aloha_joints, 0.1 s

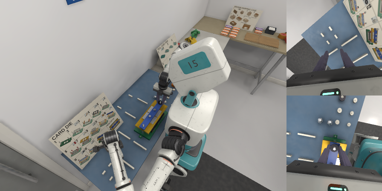R joints 119 39 -102 136 -69 79 3, 278 -122 1007, 0 0 -100, -100 0 0, 35. L joints 137 90 -123 128 98 -101 98, 312 385 1001, 0 0 -100, 87 -50 0, 50. Torso joints 372. Base. Camera 39 569 1896, 33 -57 -75, -86 -51 2
[2.383, 1.575, -2.142, 2.231, 1.713, -1.763, 1.717, 0.39, 2.070, 0.676, -1.773, 2.369, -1.209, 1.381, 0.051, 0.27, 0.372, 0.000, 0.000, 0.000]

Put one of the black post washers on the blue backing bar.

[2.383, 1.574, -2.142, 2.230, 1.713, -1.763, 1.717, 0.39, 2.068, 0.675, -1.775, 2.370, -1.212, 1.380, 0.052, 0.37, 0.372, 0.000, 0.000, 0.000]
